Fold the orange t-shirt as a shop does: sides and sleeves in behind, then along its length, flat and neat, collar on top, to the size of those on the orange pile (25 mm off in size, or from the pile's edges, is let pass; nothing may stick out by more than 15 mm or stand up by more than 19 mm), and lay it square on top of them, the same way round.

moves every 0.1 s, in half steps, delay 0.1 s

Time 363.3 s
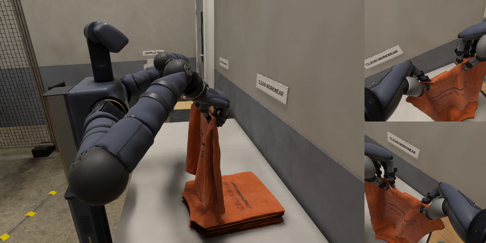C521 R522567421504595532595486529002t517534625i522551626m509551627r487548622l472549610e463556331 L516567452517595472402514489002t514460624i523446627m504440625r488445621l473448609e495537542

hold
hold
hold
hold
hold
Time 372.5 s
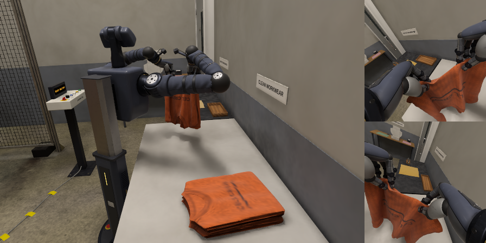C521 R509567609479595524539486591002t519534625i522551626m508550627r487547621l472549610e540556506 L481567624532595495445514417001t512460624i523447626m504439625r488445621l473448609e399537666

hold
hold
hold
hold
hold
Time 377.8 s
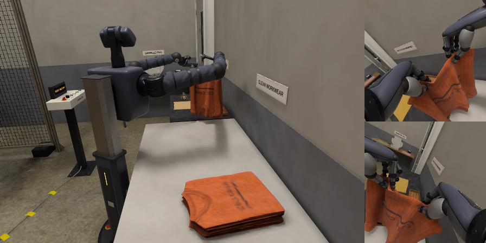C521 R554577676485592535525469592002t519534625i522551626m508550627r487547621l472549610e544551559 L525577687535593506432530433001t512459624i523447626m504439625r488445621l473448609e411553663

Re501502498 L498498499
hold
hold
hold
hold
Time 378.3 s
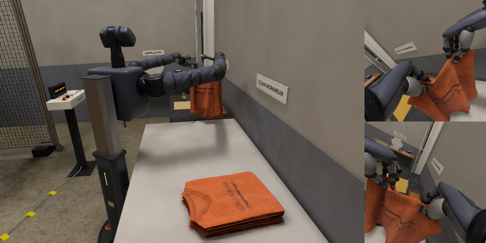C521 R554577676484592535525469592002t519534625i522551626m508550627r487547621l472549610e544553559 L525577688536593507433531433001t512459624i523447626m504439625r488445621l473448609e411553663

hold
hold
hold
hold
hold
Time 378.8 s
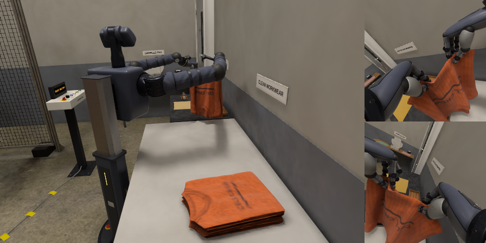C521 R554577676484592536525469592002t519534625i522551626m508550627r487547621l472549610e544553559 L525577688536593507433531433001t512459624i523447626m504439625r488445621l473448609e411553663

hold
hold
hold
hold
hold
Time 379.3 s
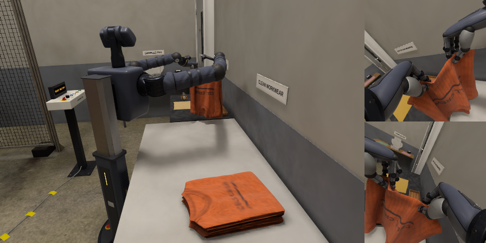C521 R555577676484592536525469592002t519534625i522551626m508550627r487547621l472549610e544553559 L525577688536593507433531433001t512459624i523447626m504439625r488445621l473448609e411553663

hold
hold
hold
hold
hold
hold
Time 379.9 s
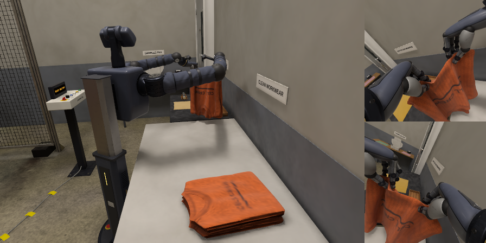C521 R555577676484592535525469592002t519534625i522551626m508550627r487547621l472549610e544553559 L525577688536593507433531433001t512459624i523447626m504439625r488445621l473448609e411553663

L498500499
R496506492 L496506492
R494514485 L492514485
R493520481 L491518479
R492520478 L492520478e486504507
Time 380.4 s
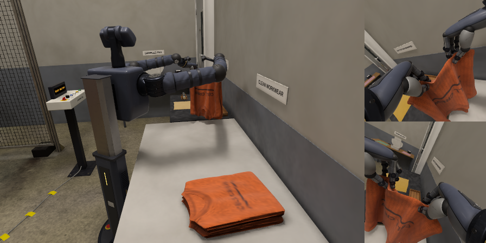C521 R554579674484592536525469592002t519534625i522551626m509550627r487547621l472549610e544554557 L524579686536593507433531433001t512459624i523447626m504439625r488445621l473448609e410554664

R492522475 L491524477500502500500e488506508
R491524474 L489524475e488508508
R488526471 L489526473
R489526470 L487526468
R489526467 L486526467
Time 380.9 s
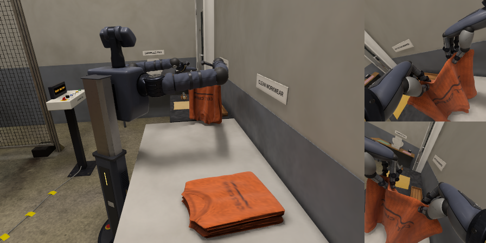C521 R551586667485592536525469592002t519534625i522551626m508550627r487547621l472549610e546556549 L522586678536593506432531433001t512459624i523447626m504439625r488445621l473448609e407557666

R487528466 L487528466
R487528463 L487530463
R487530460 L485530461
R485530459 L484530460
R485530459 L484532460e495510503
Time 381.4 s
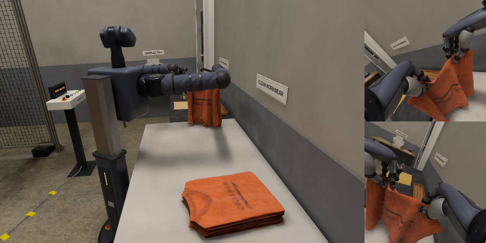C521 R548595657485592536525469592002t519534625i522551626m508550627r487547621l472549610e547559539 L518594668536593506432531433001t512459624i523447626m504439625r488445620l473448609e405561667

R485532459e497502461 L484532457
R484534457 L484532457
R484534457 L484536457
R485538456498500499500 L482538456
R485536456 L483538455
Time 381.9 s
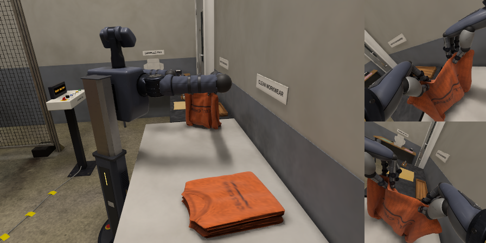C521 R544604645485592536525469592002t519534625i522551626m508550627r487547621l472549610e546561527 L514604657536593506432531433001t512459624i523447626m504439625r488445620l473448609e404566668

R483538455 L483538455
R483538455 L483538455e504520495
R483540455 L483538455e504518495
R483540455 L482538456e505522494
R483540455 L482542456e508528491
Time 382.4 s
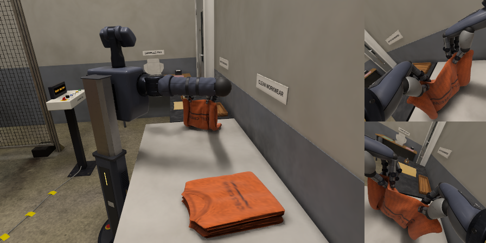C521 R539615633485592535525469592002t519534625i522551626m509550627r487547621l472549610e543563516 L510615644536593506432531433001t512459624i523447626m504439625r488445620l473448609e405572667

R482540456 L482540456499498502500e514528486
R484540457499498502500 L482542456499494502500e516530484
R485540456497498500500 L485542456499492502500e517530483
R485542456496500502500 L485542456497492503500e518528481
R485540459496500502500 L484540457497492503500
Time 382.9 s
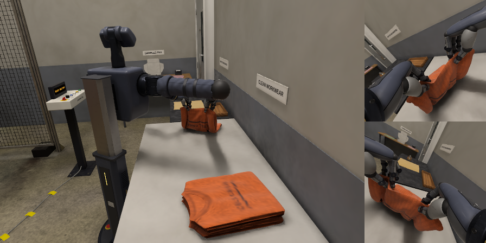C521 R535626620485593534525470592002t519534625i522551626m508550627r487547621l472549610e540564506 L505627632535593507435530430001t512459624i523447626m504439625r488445620l473448609e409580663

R484542460496500502500 L482540459496490502500e512550473
R484540460496500502500 L484540460496490502500e503572469
R484540460 L485540459496492502500e498582462
R485538461496500502500 L485540461496492502500e492584457
R485538461494500500500 L485538461497492500500e489580454
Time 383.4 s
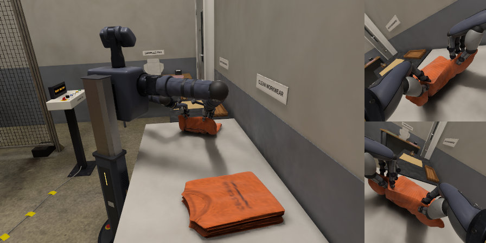C521 R531638609483594531525474593002t519534625i522551626m508550627r487547621l472549610e537564500 L501638620533594506441525423001t512459624i523447626m504439625r488445620l473448609e411596655

R487538463496502502500 L487538463496492499500e490572453
R487538466495502503500 L486538464494492500500e489562454
R486536467495500503500 L486536467494492500500e488556453
R489536467496500502500 L489536467494492500500e486552452
R489534467496502502500 L487534468494494500500e485548453
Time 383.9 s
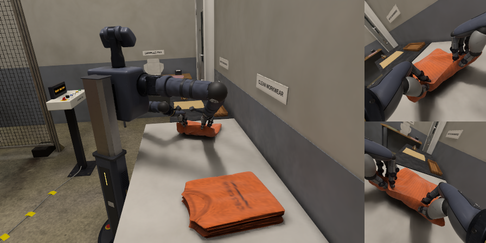C521 R527648599481595527527479594002t519534625i522551626m508550627r487547621l472549610e535564497 L497648610532595504447521418001t511459624i523447626m504439625r488445621l473448609e408615642

R489532470495502503500 L487532468496496502500e483544455
R488530471493500502500 L488530471495496503500e484538457
R489528473493500502500 L489528473495496503500
R491526474493500502500 L489524473495498503500
R491524477493500502500 L489524475495498503500
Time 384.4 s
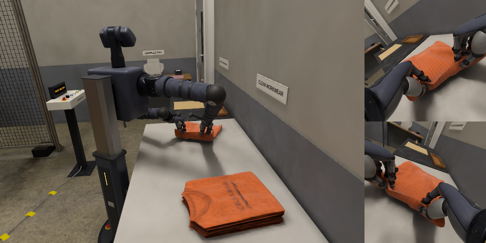C521 R524657590480595522528484595002t519534625i522551626m508550627r487547621l472549610e533567494 L494657602530595500450516415001t511459624i523447626m504439625r488445621l473448609e404626630

R491522477493500502500 L490522478495498503500
R491518479494500500500 L490518478495500503500e488518477
R491518479494500500500 L493516481495500503500e486520473
R493514484494500500500 L493514484495500503500e488516477
R496508492 L495508490
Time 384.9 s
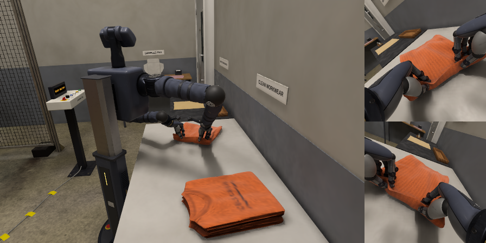C521 R522662585479596517528489595002t519534625i522551626m508550627r487547622l472549610e532568492 L492662596527596496451510413001t511460624i523447626m504439625r488445621l473448609e402631624

hold
R500500500
hold
hold
hold
hold
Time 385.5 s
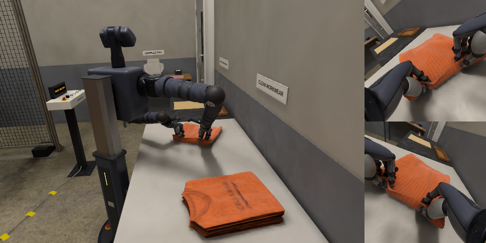C521 R521663583478596516528491596002t519534625i522551626m508550627r487547622l472549610e532567492 L492663595526596495451509414001t511460624i523448626m504439625r488445621l473448609e401632623

hold
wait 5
R500500500499500502500t500534485i497481491r500501500l500501500 L498500499498498499500t507472487i496520491m500507497r500501500
Rt498520492i498493497m496498497r499509502l498508501 Lt506485494i498506498m500501499r499494501l498492502
R498500499t496496499i501513501m496515499r499522502l498520502 L498500499500500500500t504510500i499487500m500489500r499487501l498482502
Rt496481499i500526500m497524499r498529500l500527500 L498498499t504526501i500478500m500484500r500477501l500473500
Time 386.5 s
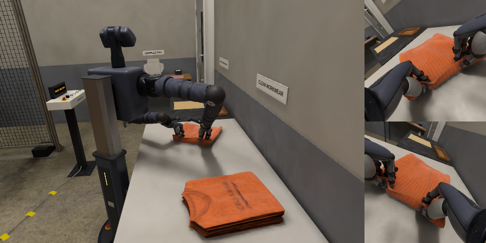C521 R521663583478596515528492596003t518535625i521553626m506552627r487552623l471553610e532567493 L491663595527596495451509413002t511459624i523446627m504437625r488442621l472444610e401632622

R498498499t497477499i499524499m498525498r500522499 L500498497t503529501i499475498m500485500r500481500l501482499
R498496499i499515498m499516499r502511498 Li498481498m500491500r500488500
Rt500493500i499507499m499508500r502505499l501507499 L500498497t500507500i499492499l501494499
R498498499t500499500l501505499 L500496497
R497498497502498501500i500502500m500501500 Lt500499500i500501500
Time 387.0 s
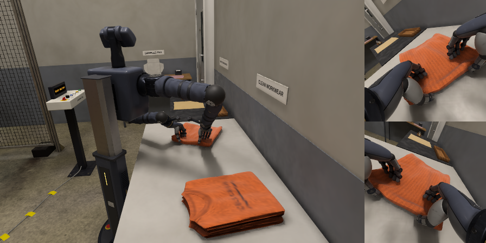C521 R521662583478596515528492596051t515513624i521579625m504579625r488579622l472579610e532567492 L491663594527596495451509413052t515487625i521420625m504421625r487421622l472420610e401632622

Rt500501500 L500498497498498499500i500501500
R498498499
R498496499 L500496500
R500484500 L499484502
R502470501498500499500 L499470502502500501500
